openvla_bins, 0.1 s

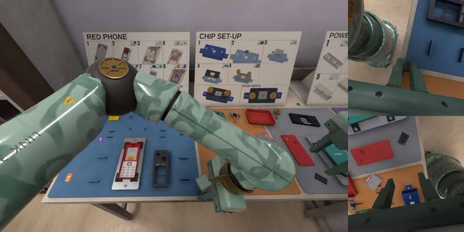R 378 110 351, 0 67 74, 0 74 -67, 48. L 79 216 390, -39 63 67, -1 -73 68, 15. Base. Head 0 48. Camera 447, 0 -67 -74

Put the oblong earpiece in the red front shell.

128 128 128 128 128 128 112 128 128 128 128 129 127 31 128 128 128 128 128
